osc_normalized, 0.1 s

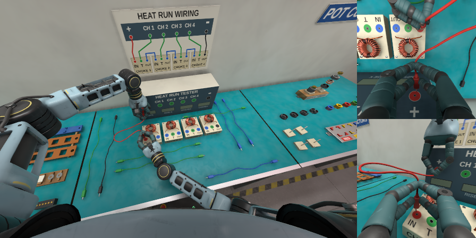R 433 185 90, 80 61 1, 60 -79 7, 0, tips 19 -1 130, 19 8 132, -19 11 130, -19 -10 130. L 541 196 122, -3 -1 -100, -19 98 -1, 0, tips 18 1 130, 19 -7 131, -19 -11 130, -19 11 130. Base. Head 0 53. Camera 129 2 631, 60 0 -80, 0 -100 0

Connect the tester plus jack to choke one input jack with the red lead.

[-0.002, 0.000, 0.003, 0.000, 0.000, 0.000, 1.00, 0.000, 0.000, 0.000, 0.000, 0.000, 0.000, 0.000, 0.000, 0.000, 0.000, 0.000, 0.000, 0.000, 0.000, 0.000, 0.000, 0.000, 0.000, 1.00, 0.000, 0.000, 0.000, 0.000, 0.000, 0.000, 0.000, 0.000, 0.000, 0.000, 0.000, 0.000, 0.000, 0.000, 0.000, 0.000, 0.000]
